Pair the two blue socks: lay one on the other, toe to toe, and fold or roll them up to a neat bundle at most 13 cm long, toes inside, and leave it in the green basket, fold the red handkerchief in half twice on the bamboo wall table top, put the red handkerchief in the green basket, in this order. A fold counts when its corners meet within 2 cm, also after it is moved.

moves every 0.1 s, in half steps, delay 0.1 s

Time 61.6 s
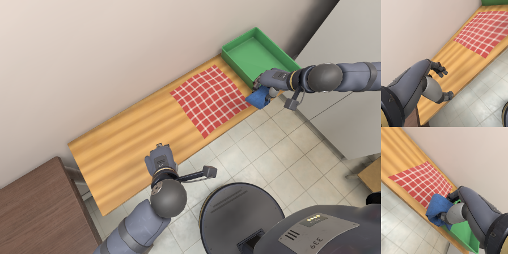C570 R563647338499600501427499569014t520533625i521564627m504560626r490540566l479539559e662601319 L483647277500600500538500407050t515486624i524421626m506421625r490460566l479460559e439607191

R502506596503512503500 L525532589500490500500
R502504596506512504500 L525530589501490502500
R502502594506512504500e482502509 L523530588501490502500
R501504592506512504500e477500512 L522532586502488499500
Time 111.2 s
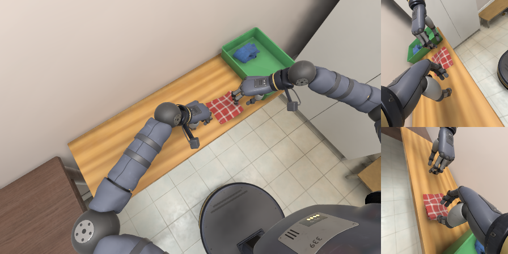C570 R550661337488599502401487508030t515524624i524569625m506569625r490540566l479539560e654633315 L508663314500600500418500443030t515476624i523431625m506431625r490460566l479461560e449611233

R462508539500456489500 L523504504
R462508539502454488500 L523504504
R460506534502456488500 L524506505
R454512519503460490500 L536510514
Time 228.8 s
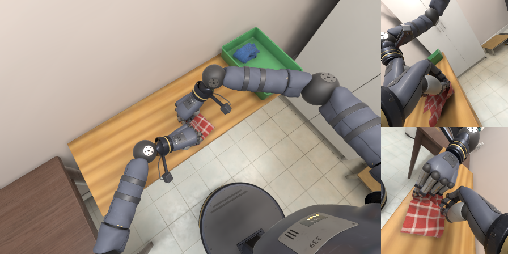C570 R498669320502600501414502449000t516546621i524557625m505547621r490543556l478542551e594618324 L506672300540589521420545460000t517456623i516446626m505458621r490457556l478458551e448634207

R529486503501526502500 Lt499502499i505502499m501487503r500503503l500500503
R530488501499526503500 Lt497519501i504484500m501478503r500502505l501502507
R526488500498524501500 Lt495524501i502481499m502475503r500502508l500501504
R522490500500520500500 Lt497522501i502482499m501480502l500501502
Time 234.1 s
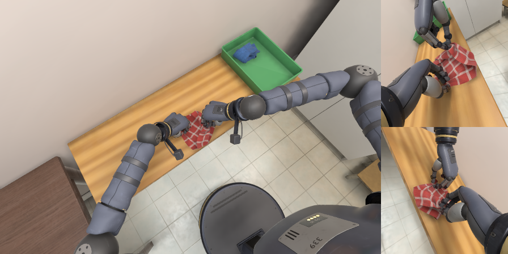C570 R519669316500600500406500534000t516546621i524557625m505547621r490543556l478542551e620616329 L491679312503600504433505426003t515463623i523445624m506444624r490460565l478461559e446622220

Lt501490497i499505499m500505498r500500497
Lt501494498i499504499m500503499r500500497l501500498
Lt500496499i500503499r500500497l500500498
Lt500495499r500500497l500500498
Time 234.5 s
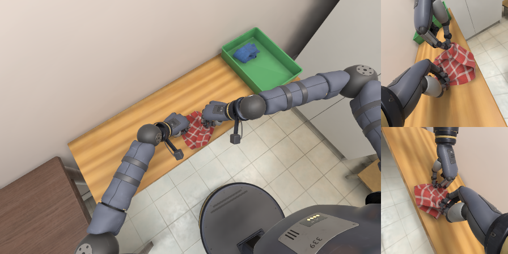C570 R519669316500600500406500534000t516546621i524557625m505547621r490543556l478542551e620616329 L491679312503600504433505426000t516460622i523447624m506446624r490460561l479460556e446623220

Lt501486495i499507497m500507497r500499498l500500498
Lt502479491i497511496m499511495r500499498l500499498
Lt502478490i497512495
Lm499511495r500499498l500499498
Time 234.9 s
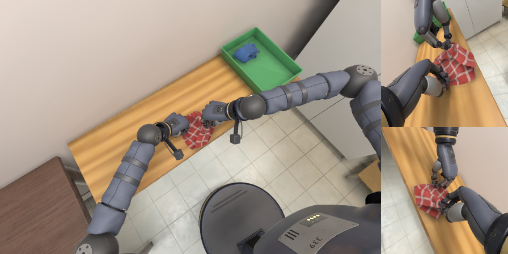C570 R519669316500600500406500534000t516546621i524557625m505547621r490543556l478542551e620616329 L491679312504600504433506426000t516460623i523447624m506447624r490459558l479460553e446623220

Lt503478490
Li498513495r499499499l500499499
Lt503477490r499499499
R501498502 L499498498m501508496r499498499
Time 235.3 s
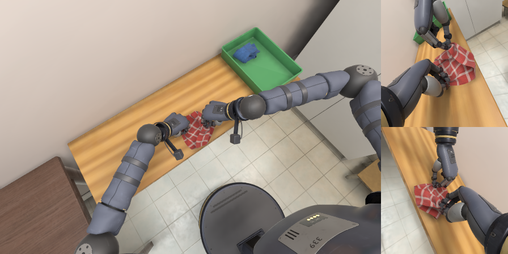C570 R519669316500600500406500534000t516546621i524557625m505547621r490543556l478542551e620616329 L491679312504600504433506426000t516459623i524447625m504451623r490458557l478459551e446623220

R502492504 L499480498m501509495
R500484506 L498464501i495513494m501508496
R503480507 L500454500t501478490i495514494
R509476511500502500500 L504454498500496500500
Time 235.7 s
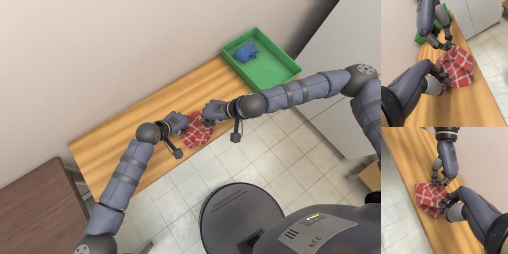C570 R519668317500600500406500534000t516546621i524557625m505547621r490543556l478542551e620615329 L491675312504600504433505426000t517457622i525447625m505452623r489457556l478458551e445621219

R513472516500504500500 L506454500500492500500e492474497
R520464522501508502500 L507450501500484500500i496516493m499509495e491466499
R527452530502512504500 L510440503500472500500t501478489e492470497
R532442537502516504500 L513434501500466500500i494515494m498510495e493468499
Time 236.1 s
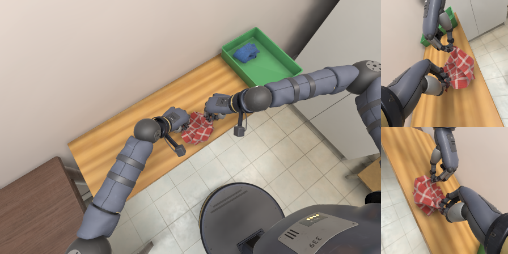C570 R522661321499600500407499537000t516546621i524557625m505547621r490543556l478542551e624612329 L492665312503600504438505422000t518457623i526447626m507451623r489457556l478458551e444615219

R535440538502516504500 L514432503500466500500t500477489
R535440540502514504500 L514434503500466500500
R535442538502514504500 L517434504500466500500i494516494
R534442536503514503500e535466496 L519434505502464499500t501476489i494516493m498510494
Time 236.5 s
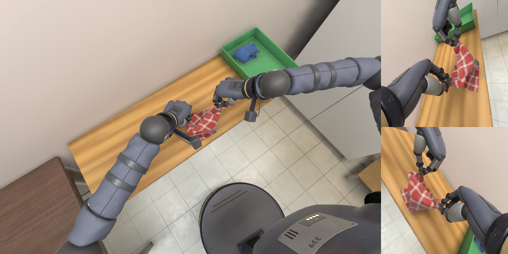C570 R529648329496600502412496548000t516546621i524557625m505547621r490543556l478542551e632606329 L494650313502600505460506408000t518457623i525447626m507452624r489457556l478458551e443608220

R534440531503514503500 L522436506504462498500
R534440531502514504500 L525436507504460498500i494516493
R534440531502512504500 L525436507504460498500i498519492
R533442528503512501500 L523440508503460501500m502508496
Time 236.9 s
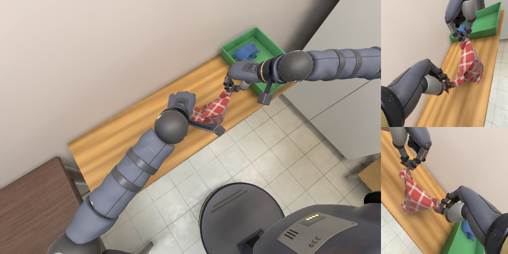C570 R537635337494600504418492557000t516546621i524557625m505547621r490543556l478542551e640600328 L499636314501600508488508401000t516456623i520444627m503454623r489457556l478458551e444602225

R529448523503514501500 L519446505503460501500
R522448517501512502500 L518446501502462499500m501509495
R519440510501508502500 L516440498502466499500m498510494
R516438502500508500500 L514436497500470500500m498510494e522450532
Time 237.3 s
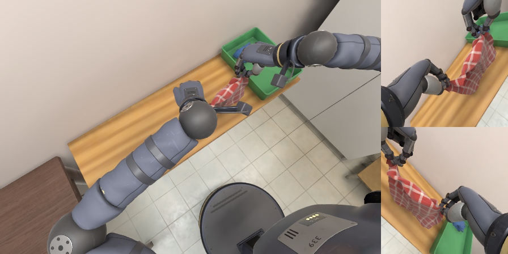C570 R543623342492600506424490564000t516546621i524558625m505547621r490543556l478542551e644595327 L503623315498599510518510402000t518456623i521445627m507453624r489457556l478458551e448595234

R511444495500508500500 L510442494500472500500
R506460493 L508460493500478500500
R502482495 L502482495
Lt500476489
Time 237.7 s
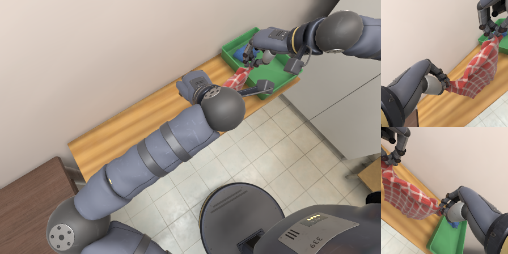C570 R546611342492599507427490568000t516546621i524558625m505546621r490543556l478542551e645590327 L506611314496599510538511408000t518456623i521445627m507453624r489457556l478458551e453586240

hold
Lt500476488
Li498521492m498510494
hold
